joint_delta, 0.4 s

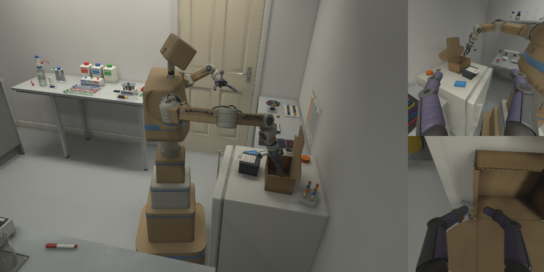R joints 102 33 -117 65 -58 -2 49, 591 -386 135, 41 -11 -91, 25 97 0, 28, tips 0 -22 146, 0 22 146. L joints 21 60 7 102 -71 49 146, 364 268 332, 17 -98 -9, -98 -18 12, 126, tips 0 75 146, 0 -74 147. Torso joints 556. Base. Camera 104 -1522 991, 6 87 -49, 100 -5 4

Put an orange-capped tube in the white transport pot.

R473492498475523498490486t500508500i500493500 B500500500
